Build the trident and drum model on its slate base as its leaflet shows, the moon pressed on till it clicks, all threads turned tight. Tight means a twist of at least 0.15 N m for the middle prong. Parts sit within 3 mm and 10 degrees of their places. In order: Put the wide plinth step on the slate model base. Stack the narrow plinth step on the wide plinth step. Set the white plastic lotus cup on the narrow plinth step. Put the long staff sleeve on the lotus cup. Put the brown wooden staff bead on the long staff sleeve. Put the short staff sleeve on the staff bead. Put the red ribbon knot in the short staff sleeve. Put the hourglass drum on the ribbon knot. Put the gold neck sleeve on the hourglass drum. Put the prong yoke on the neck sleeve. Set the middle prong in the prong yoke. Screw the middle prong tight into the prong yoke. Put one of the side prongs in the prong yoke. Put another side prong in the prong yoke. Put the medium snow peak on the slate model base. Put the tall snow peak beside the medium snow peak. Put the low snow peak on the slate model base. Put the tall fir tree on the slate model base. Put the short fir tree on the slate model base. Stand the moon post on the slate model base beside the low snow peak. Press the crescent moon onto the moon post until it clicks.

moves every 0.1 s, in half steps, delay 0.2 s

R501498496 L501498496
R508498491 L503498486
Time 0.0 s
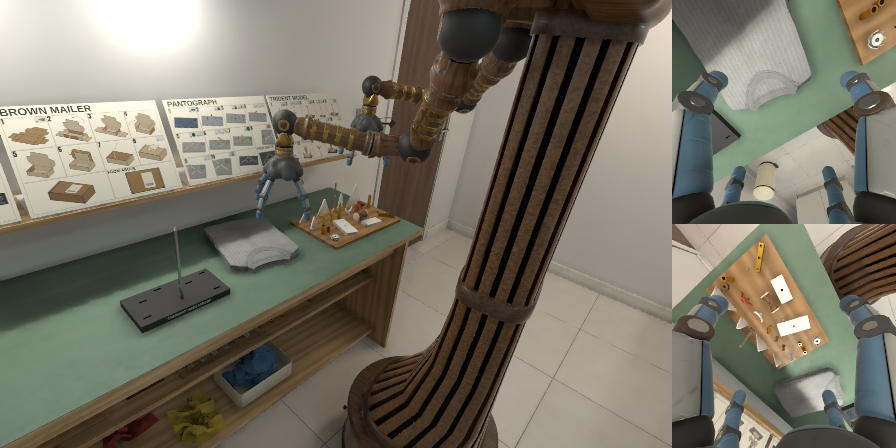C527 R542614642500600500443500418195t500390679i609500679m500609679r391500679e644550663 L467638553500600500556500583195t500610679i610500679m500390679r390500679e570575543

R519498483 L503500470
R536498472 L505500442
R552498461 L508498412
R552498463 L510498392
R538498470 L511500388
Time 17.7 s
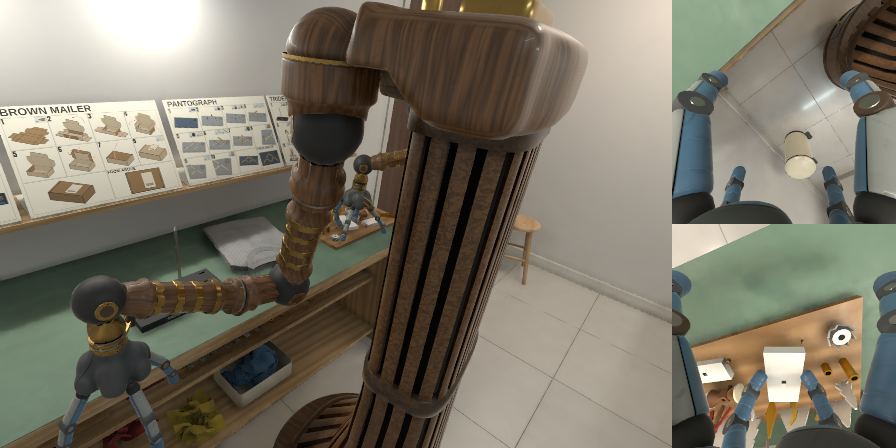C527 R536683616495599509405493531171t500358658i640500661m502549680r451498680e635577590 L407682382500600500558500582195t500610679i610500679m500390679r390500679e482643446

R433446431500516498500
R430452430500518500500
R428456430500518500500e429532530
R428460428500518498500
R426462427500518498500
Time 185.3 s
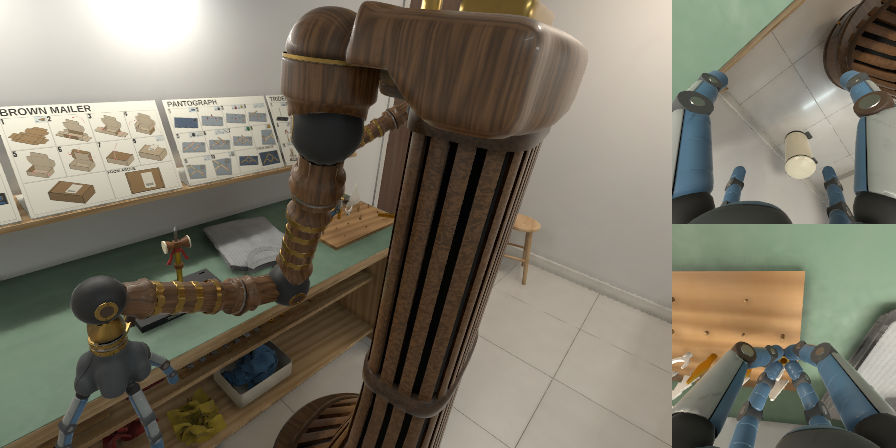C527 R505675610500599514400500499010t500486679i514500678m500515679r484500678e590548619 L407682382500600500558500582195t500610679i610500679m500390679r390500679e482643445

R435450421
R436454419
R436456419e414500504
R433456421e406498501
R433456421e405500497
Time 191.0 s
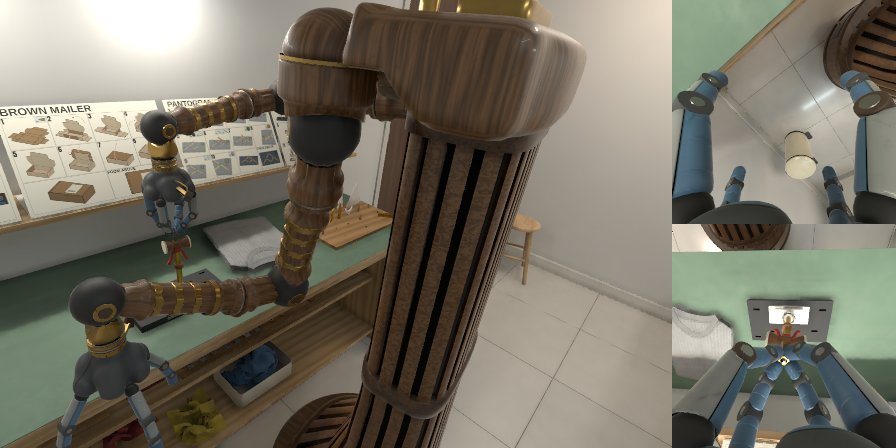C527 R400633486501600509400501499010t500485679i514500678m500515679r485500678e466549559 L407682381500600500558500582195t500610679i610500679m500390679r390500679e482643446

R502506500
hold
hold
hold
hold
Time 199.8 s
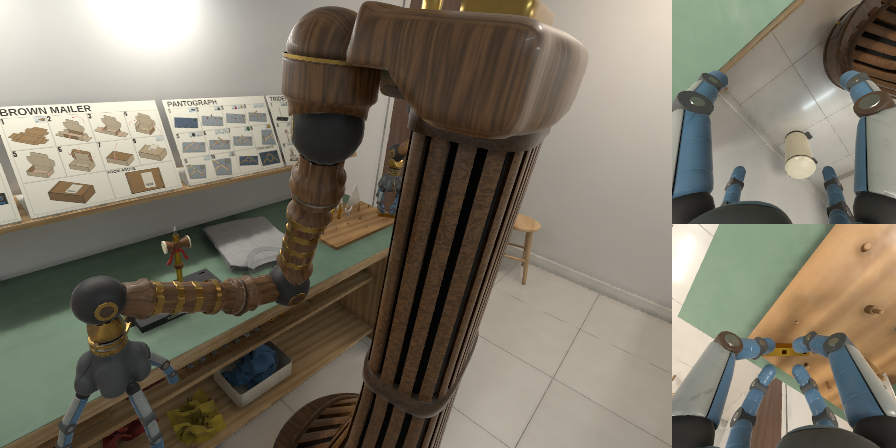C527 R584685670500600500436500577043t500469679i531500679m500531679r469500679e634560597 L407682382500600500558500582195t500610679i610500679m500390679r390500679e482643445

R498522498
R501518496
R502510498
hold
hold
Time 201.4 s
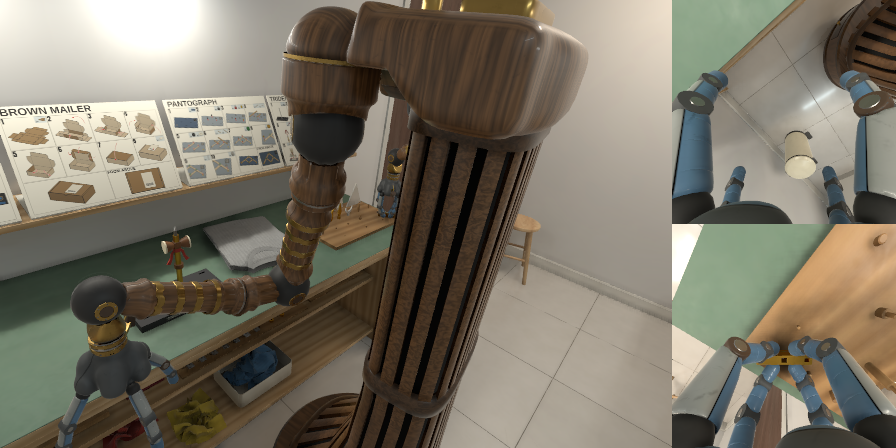C527 R584690670500600500436500577027t500477679i523499680m500523680r477500680e632563598 L407682382500600500558500582195t500610679i610500679m500390679r390500679e482643445

Rm502484491
Rt500510495m503486492r515496492
Rr515495492
Ri486504493r515494492
Ri487505493m504487493
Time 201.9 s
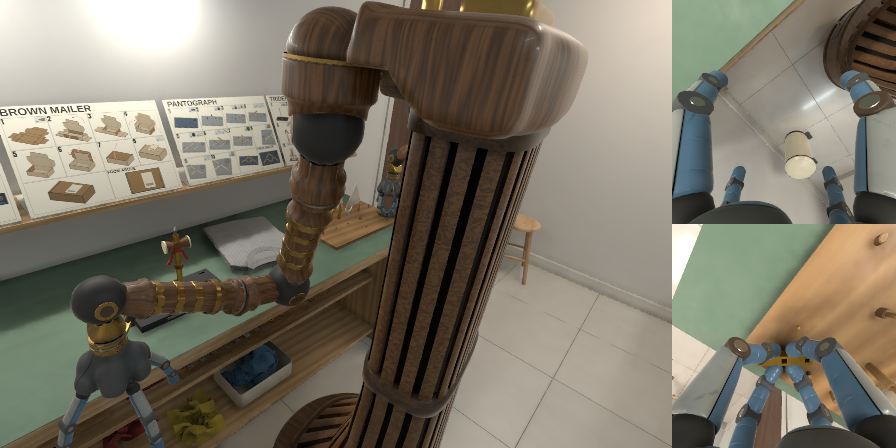C527 R584691670500600500436500577020t500480678i519498677m498519677r480503678e632563598 L407682382500600500558500582195t500610679i610500679m500390679r390500679e482643445

R499492496
R497482493r515493492
R487464483500498500500
R471444468500494500500i487506493m505487493r515492492
R452434450500492500500e514450501
R435436433500490500500e510452502
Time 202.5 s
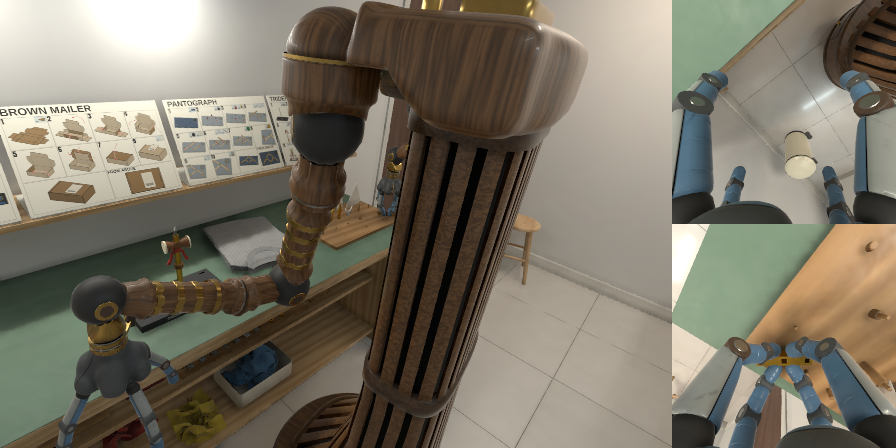C527 R582687669500600500435500576020t500480678i519498677m498519677r480502678e634561597 L407682382500600500558500582195t500610679i610500679m500390679r390500679e482643445

R425446423500490500500i487507493m506487493r515491492e503460505
R421454420498490502500e497468508
R421458420498488502500e490472512
R419460420498488500500m507487493r515490491e485476516
R418464416498488500500e478486518
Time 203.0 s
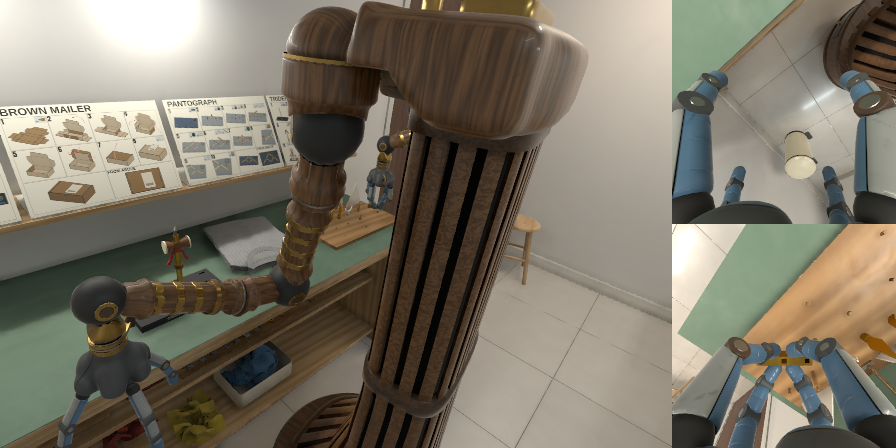C527 R565672652500600501429500570020t500480678i519498677m498519677r480502678e637548597 L407682382500600500558500582195t500610679i610500679m500390679r390500679e482643445

R418464416498488502500e472488521
R420464418498488502500e467488524
R420466418498488500500i487508492r515489491e462494528
R418466418500488500500e454500530
R418466416500488500500e447498533
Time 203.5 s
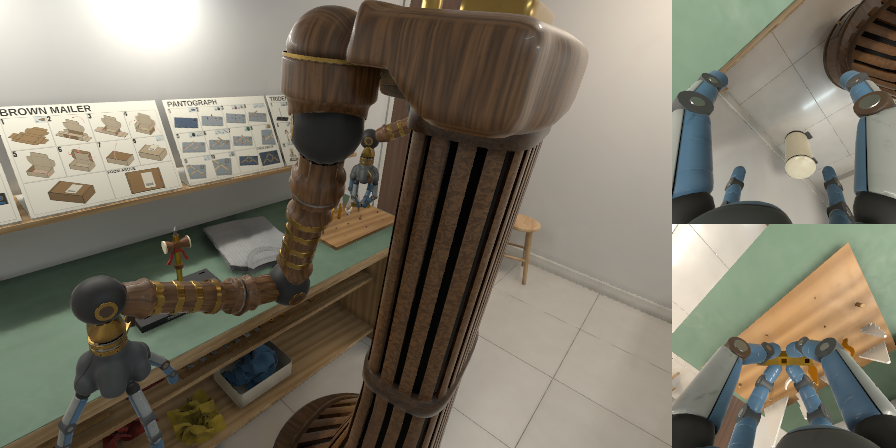C527 R543662630500600501421500562020t500480678i519498677m498519677r480502678e631543602 L407682382500600500558500582195t500610679i610500679m500390679r390500679e482643445

R418468416498488502500t499510494i487509493m508488493e441502534
R420468418498490502500e433504534
R420466418498490500500e428506536
R418468416500488500500e420508536
R418470416500488500500m509488494r515489492e412510535
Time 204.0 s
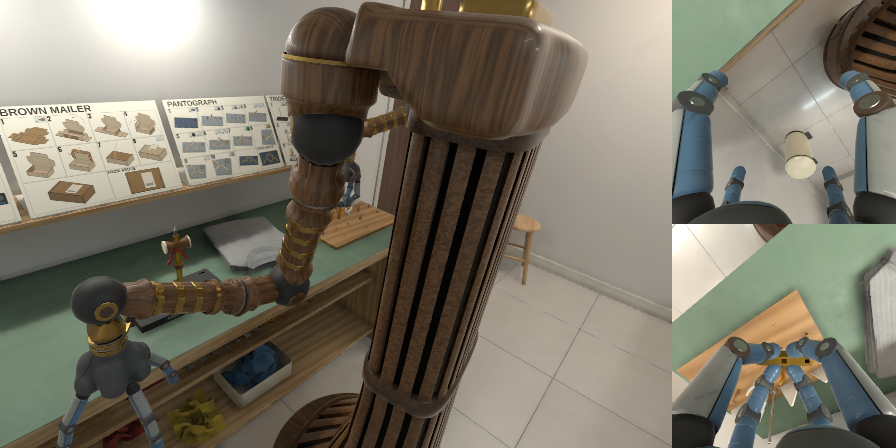C527 R521654608500600500415500553020t500480678i519498677m498519677r480502678e616542611 L407682382500600500558500582195t500610679i610500679m500390679r390500679e482643445

R420468416498488500500e407508532
R420468416498488502500e398508526
R420468416500488502500t499510495i487509493m510487493e392508523
R418468418500488500500e385508519
R418468416500488500500e379504514
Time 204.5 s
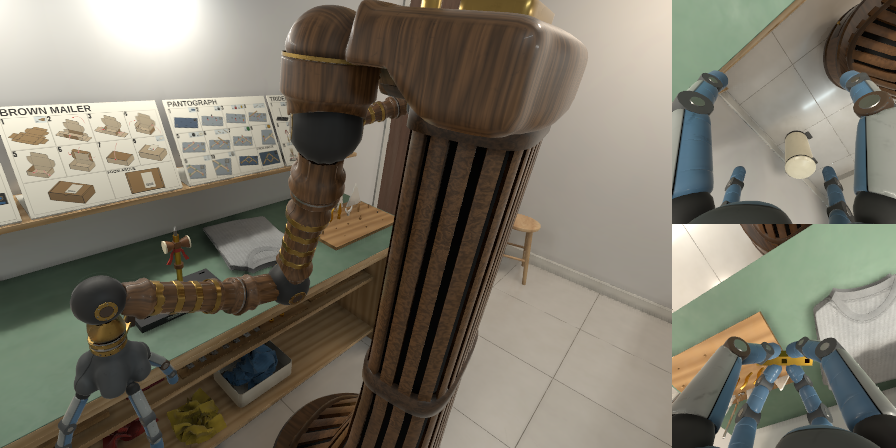C527 R498646585500600500410500543020t500480678i520498677m498520678r480502678e591544619 L407682382500600500558500582195t500610679i610500679m500390679r390500679e483642446

R418468416500488500500e379502508
R420470416500488502500t499511494i487510492e378504498
R420468418498488502500e380502490
R420470418498488500500e379504484
R420470418500488500500e376502475
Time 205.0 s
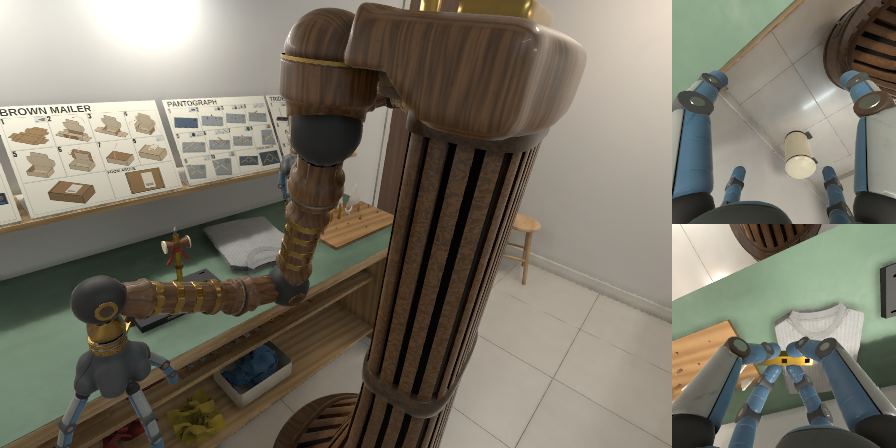C527 R476638563500600501406500533020t500480678i520498677m499520678r480502678e558545622 L407682382500600500558500582195t500610679i610500679m500390679r390500679e482643446

R420470416500488502500e380498468
R420470416500490502500e385496462
R420470418500490502500e386492455
R420470418500488502500e391490449
R420470418500488502500e395494442
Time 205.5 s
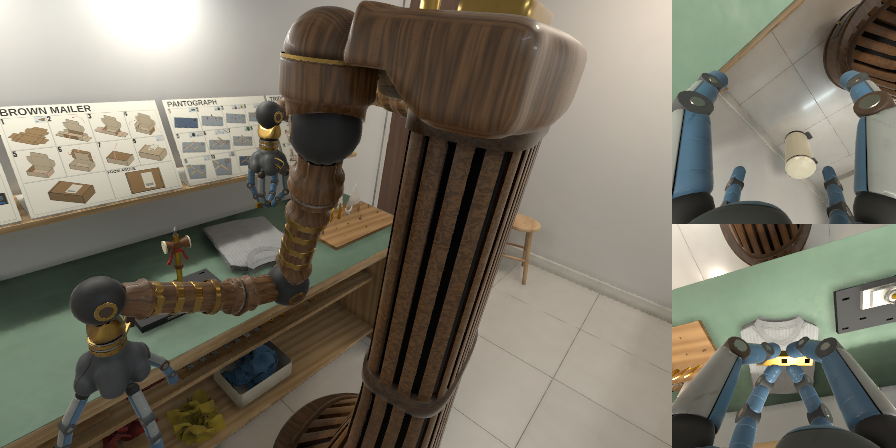C527 R454630540501600500403501523020t500480678i520498677m499520678r480502678e525545614 L407682382500600500558500582195t500610679i610500679m500390679r390500679e483643446

R420472418500488502500e400496437
R420472418500488502500e406494434
R422474418500490502500e413492431
R422476418500490502500e415492423
R422478418500488502500e423496423
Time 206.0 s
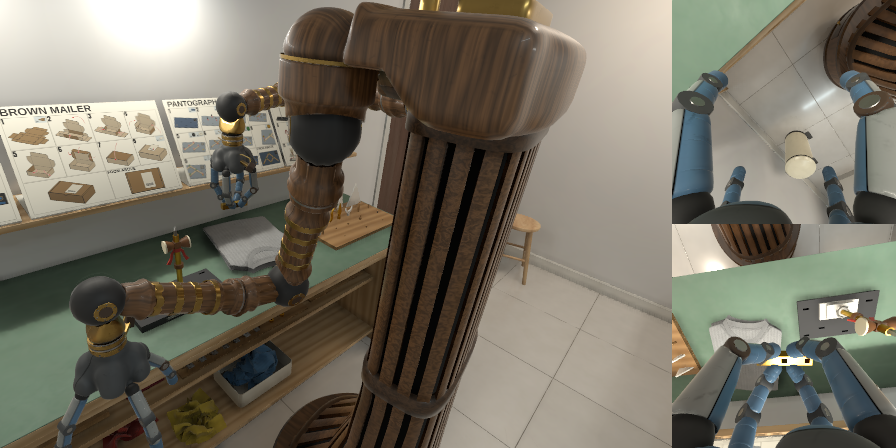C527 R431623518501600500401501512020t500480678i520498677m499520678r480502678e496542597 L407682381500600500558500582195t500610679i610500679m500390679r390500679e483643446

R421480420500490502500e426494417
R426486425500492502500e436498419 Le498500500
R435494433499492504500e448504427
R449496448499494504500e460502440 Le500494500
R466504463e473506456
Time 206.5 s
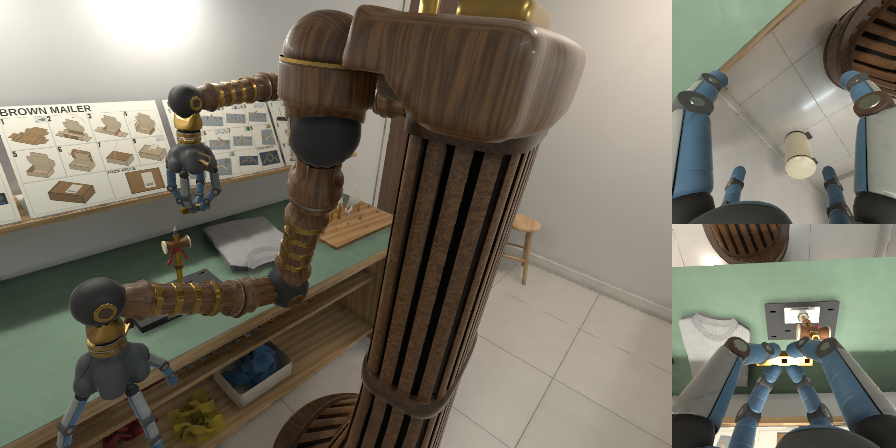C527 R409618496502600500400502503020t500480678i520498677m499520678r480502678e475540575 L407683381500600500558500582195t500610679i610500679m500390679r390500679e482644446

R479504480500498502500
R491500492
R500498498
hold
R502498498500500502500
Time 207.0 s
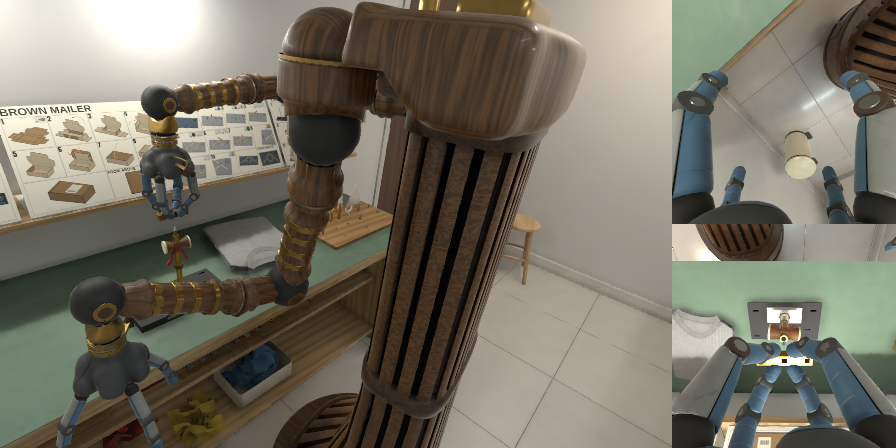C527 R399619486501600500400501499020t500480678i520498677m499520678r480502678e468541564 L407682381500600500558500582195t500610679i610500679m500390679r390500679e483643446

R502498500
hold
Rt499511494i487511493m511487492r515489491
Rt499511494
R508498501t499511494
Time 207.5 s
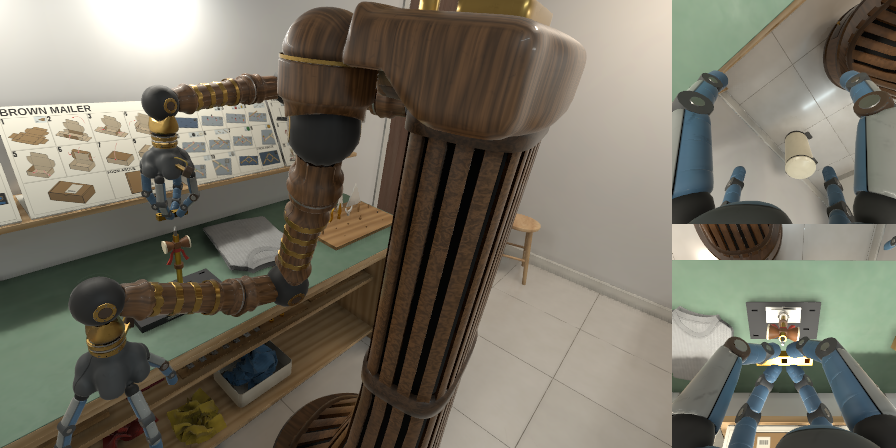C527 R399619486500600500400500499020t500480678i520498677m499520678r480502678e468541564 L407683381500600500558500582195t500610679i610500679m500390679r390500679e483643446

R508498503t499511494
R506498503t499511494m510487493
Rt499511494
Rt499511494
Rt499511494
Rt499511494
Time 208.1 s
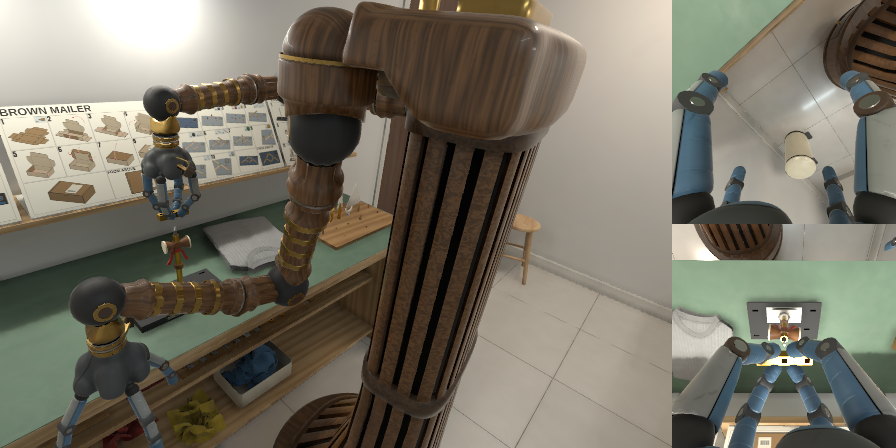C527 R400619486500600500400500499020t500480678i520499677m499520677r480502678e469541564 L407682381500600500558500582195t500610679i610500679m500390679r390500679e482643446

Rt499511494
Rt499511494
Rt499511494
Rt499511494
R504500501t499511494
R504506499t499511494
R506516499502502502500t499511494
R506526499503502505500t499511494
R504528499t499511494
R504526499t499511494
R504522501t499511494e499510496
